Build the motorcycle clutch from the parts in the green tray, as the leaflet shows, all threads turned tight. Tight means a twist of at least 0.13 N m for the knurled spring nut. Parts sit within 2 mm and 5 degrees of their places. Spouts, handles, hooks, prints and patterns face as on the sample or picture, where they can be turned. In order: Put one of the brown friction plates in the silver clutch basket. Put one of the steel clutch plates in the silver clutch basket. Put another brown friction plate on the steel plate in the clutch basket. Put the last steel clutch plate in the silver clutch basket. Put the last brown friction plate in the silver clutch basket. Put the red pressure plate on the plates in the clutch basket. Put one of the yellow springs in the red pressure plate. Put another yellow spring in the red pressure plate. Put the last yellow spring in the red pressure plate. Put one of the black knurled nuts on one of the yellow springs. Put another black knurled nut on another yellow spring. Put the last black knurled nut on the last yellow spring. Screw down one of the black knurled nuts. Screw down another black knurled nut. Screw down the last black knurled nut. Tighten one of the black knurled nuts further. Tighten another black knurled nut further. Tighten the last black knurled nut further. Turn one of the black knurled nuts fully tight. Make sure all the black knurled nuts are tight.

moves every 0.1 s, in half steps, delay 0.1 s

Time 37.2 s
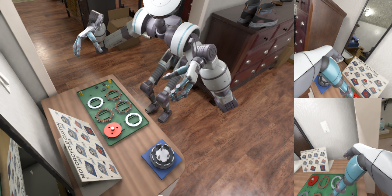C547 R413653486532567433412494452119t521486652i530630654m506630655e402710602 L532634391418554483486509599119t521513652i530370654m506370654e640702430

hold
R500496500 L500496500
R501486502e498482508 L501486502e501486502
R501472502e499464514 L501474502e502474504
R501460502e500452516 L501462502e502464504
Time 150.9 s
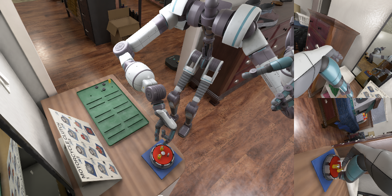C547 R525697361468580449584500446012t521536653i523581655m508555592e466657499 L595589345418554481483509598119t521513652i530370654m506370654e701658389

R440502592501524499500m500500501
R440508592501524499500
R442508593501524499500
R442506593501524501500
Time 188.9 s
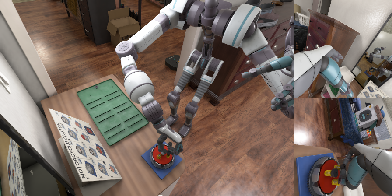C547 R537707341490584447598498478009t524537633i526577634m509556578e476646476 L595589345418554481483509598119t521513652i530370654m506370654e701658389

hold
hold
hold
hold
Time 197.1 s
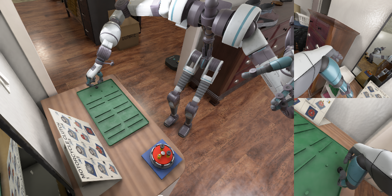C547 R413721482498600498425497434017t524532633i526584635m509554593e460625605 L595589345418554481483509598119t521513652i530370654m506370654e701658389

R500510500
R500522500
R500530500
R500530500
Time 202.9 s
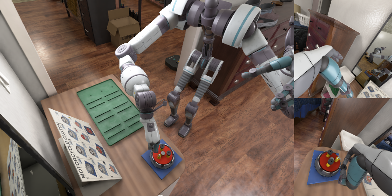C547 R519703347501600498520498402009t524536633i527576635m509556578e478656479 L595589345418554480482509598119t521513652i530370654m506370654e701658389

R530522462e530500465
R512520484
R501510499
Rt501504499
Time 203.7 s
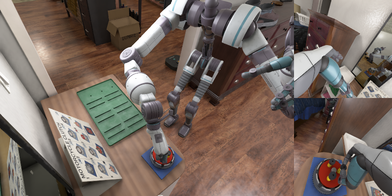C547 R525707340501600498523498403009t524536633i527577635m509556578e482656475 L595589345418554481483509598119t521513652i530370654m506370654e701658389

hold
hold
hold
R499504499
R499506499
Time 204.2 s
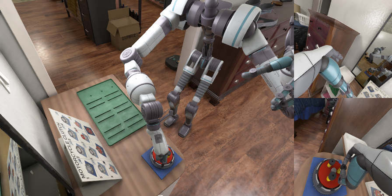C547 R525707340501600498523498403009t524536633i527577635m509556578e482656475 L595589345418554481483509598119t521513652i530370654m506370654e701658389

R500506500
R500504500
R500506500
R500506500
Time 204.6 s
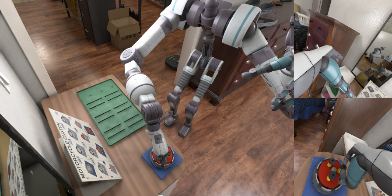C547 R524708340501600498523498403009t524536633i527577635m509556578e483656475 L595589345418554481483509598119t521513652i530370654m506370654e701658389

R500506500
R500506500
R500506500
R500498500
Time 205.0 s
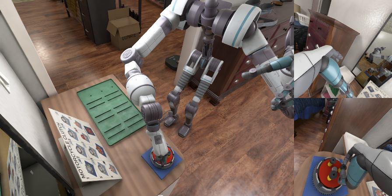C547 R525709340501600498523497403009t525536633i527576635m509556578e483657475 L595589345418554481483509598119t521513652i530370654m506370654e701658389

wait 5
Rt501503499i500497499
Rt500501500i500499500
Rt500499500i500501500
hold
Rt500499500i500501500
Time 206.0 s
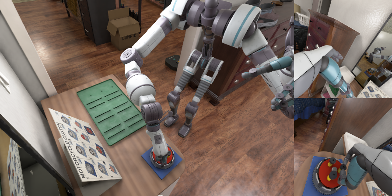C547 R525709340501600498523498403011t525535634i527578636m509556578e483657475 L595589345418554481483509598119t521513652i530370654m506370654e701658389

Rt500499500i500501500
Rt500496500i500504500
Rt499495499i499506499m500499505
Rt499497500m500499507
Rt499500500i499503500m500501509
R500498500t500502500m500500508
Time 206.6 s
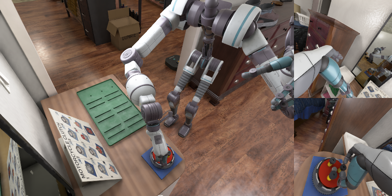C547 R525709340501600498523498403018t524530633i526583635m509555582e483657475 L595589345418554481483509598119t521513652i530370654m506370654e701658389

R500490500m500500507
R500476500
R501458501m500499503
R503448503
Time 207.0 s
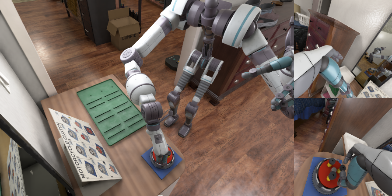C547 R525707340501600498523498403017t524532633i526584635m509555591e482656475 L595589345418554481483509598119t521513652i530370654m506370654e701658389

R509460508
R515480514
R510496509
hold
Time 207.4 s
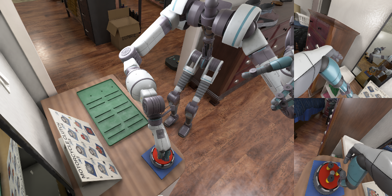C547 R526698341501600498523497403016t524532633i526584635m509554593e481654475 L595589345418554481483509598119t521513652i530370654m506370654e701658389

hold
R500500500
hold
Rt500496506i498506508
Rt500483516i496520517
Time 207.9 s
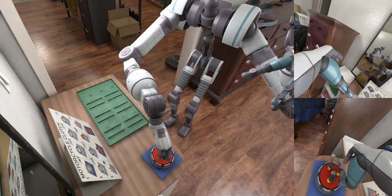C547 R527698342501600498523498403016t524532633i525584636m509554593e481654475 L595589345418554481483509598119t521513652i530370654m506370654e701658389

Rt500467520i496536518
Rt501463514i498537509
Rt499471504i500522501
Rt498485499i501510498
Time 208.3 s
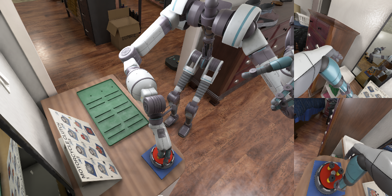C547 R527698342501600498523498403072t525497654i521624654m509554593e481654475 L595589345418554481483509598119t521513652i530370654m506370654e701658389

Rt497493498
hold
R501500501500498500500t499503501i500498501
R502500504497486503500t499507501i499495501
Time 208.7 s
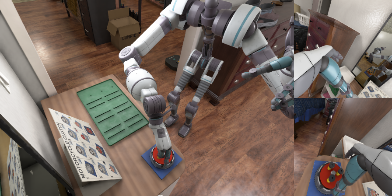C547 R527698342501600498523498403084t522487652i522629653m509554593e481654475 L595589345418554481483509598119t521513652i530370654m506370654e701658389

R502500510493474505500t500511501i500492501
R502500513493470505500t500511500i500490501
R503502511493468505500t500511500i500490501
R505500510493468505500t500510500i500490500e489492506
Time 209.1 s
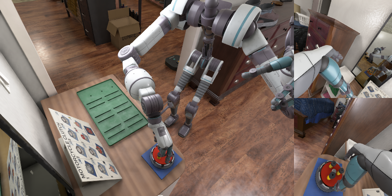C547 R527698344499600493540495409067t522499653i522619654m509554593e479654477 L595589345418554481483509598119t521513652i530370654m506370654e701658389

R503502511494468503500t500511500i500489500
R502500510494470503500t500511500i500489500
R502500510493470505500t500511500i500490500
R502500510493468505500t500510500i500489500
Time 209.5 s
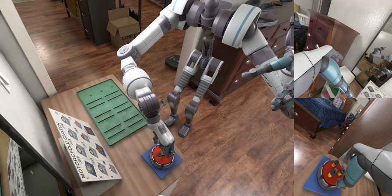C547 R528699345497599488561492421047t522512653i522606655m509554593e477653478 L595589345418554481483509598119t521513652i530370654m506370654e701658389

R502500510493468505500t500510500i500489500
R502500510494468503500t500509500i501489500
R503502511494468503500t500509500i501489500
R503502511493468505500t500509500i501489500
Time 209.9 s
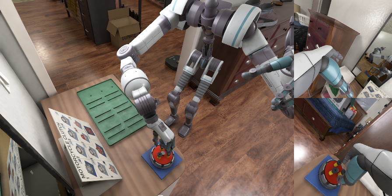C547 R528699347498598482578491438029t522523653i522592655m509554593e477653479 L595589345418554481483509598119t521513652i530370654m506370654e701658389

R503502511493470505500t499509500i500495500
R502500510493470505500t500503500i501495500e501494496
R502500510493468505500t500503500i500497500
R502502510493468505500
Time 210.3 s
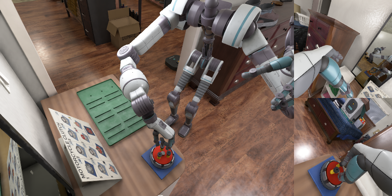C547 R529699350499597476591491458017t521531653i523584655m509554593e477653479 L595589345418554481483509598119t521513652i530370654m506370654e701658389

R502506510496468504500t501506499i501493499m500500498
R500504508495468506500t500502500i500499500m499500500
R502504507493470505500i500501500
R502508507493470505500
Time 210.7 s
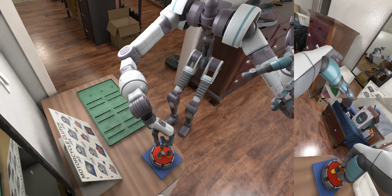C547 R529699351502596471598493482011t522535653i523579655m509554592e479653477 L595589345418554481483509598119t521513652i530370654m506370654e701658389

R502510507493470505500
R499512504495470506500
R499516501496476504500
R500518500499486501500
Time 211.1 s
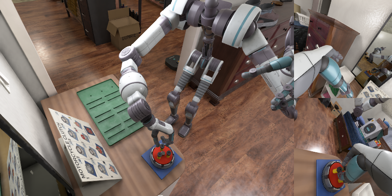C547 R530702352506594466600496506014t522534653i523582655m508554593e482654474 L595589345418554481483509598119t521513652i530370654m506370654e701658389

R501520501e504500496
R500514500
hold
hold
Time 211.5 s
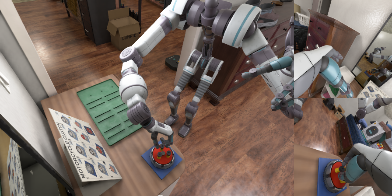C547 R530705352507594467600496508014t522534653i523582655m508554593e482654473 L595589345418554481483509598119t521513652i530370654m506370654e701658389

hold
R496500510
R491500522
R481500523
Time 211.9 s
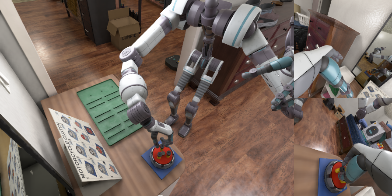C547 R529705354506594467600496508014t522534653i523582655m508554593e482654474 L595589345418554481483509598119t521513652i530370654m506370654e701658390

R475500515
R491500492
R510500468
R507500454
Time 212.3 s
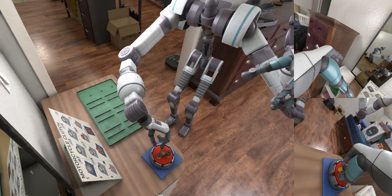C547 R527705355507594467600495508014t522534653i523583655m508554593e480655477 L595589346418554481483509598119t521513652i530370654m506370654e700658389

R495500455i499497500
R519502474
R548500495i500496499e508500491
R533498520499500501500i500499500
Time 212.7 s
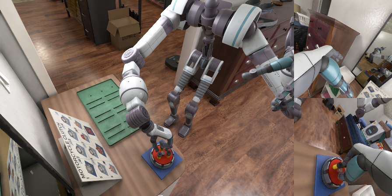C547 R530705348507594467600495508014t521534653i523581655m508554593e486653469 L595589345418554481483509598119t521513652i530370654m506370654e701658389

R501496534
R496500543i500501500
R505502542t503504499
R480500528t504507499
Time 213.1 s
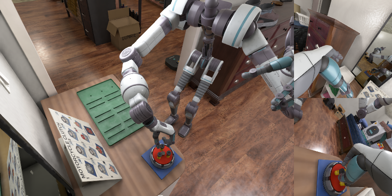C547 R532705355506594466600497508019t519528654i523582655m508554593e482654474 L595589345418554481483509598119t521513652i530370654m506370654e701658389

R454500506t503508499
R468500481t501503499
R500502465t499500500
R505500456
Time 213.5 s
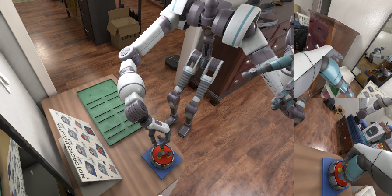C547 R527705355507594467600496508012t522536653i523583655m508554593e480655477 L595589345418554481483509598119t521513652i530370654m506370654e701658389

R494500456
R519502474t500499500i500496499e516490477
R548500495i500496499
R533498520i500499500
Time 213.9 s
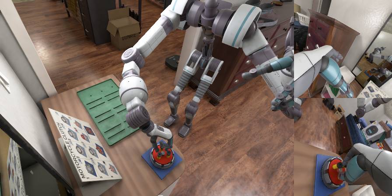C547 R530705348507594467600496508013t521534653i523582654m508554593e485653469 L595589345418554481483509598119t521513652i530370654m506370654e701658389

R500498535
R495500544
R505500542
R483500528t504506500
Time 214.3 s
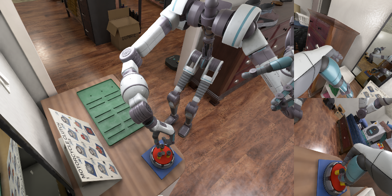C547 R532705355506594466600496508019t520529654i523582655m508554593e482655474 L595589345418554481483509598119t521513652i530370654m506370654e701658389

R454500506t503507499
R468500481t501503500
R500502465t499500500e519484468
R505500456
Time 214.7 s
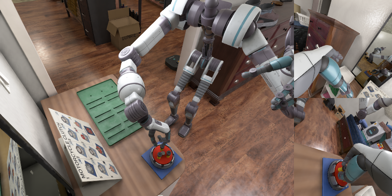C547 R527705355507594467600496508013t523535653i523583655m508554593e480655477 L595589345418554481483509598119t521513652i530370654m506370654e701658389

R494500456t499499500
R519502474i500495499
R548500495
R533500520i500499500
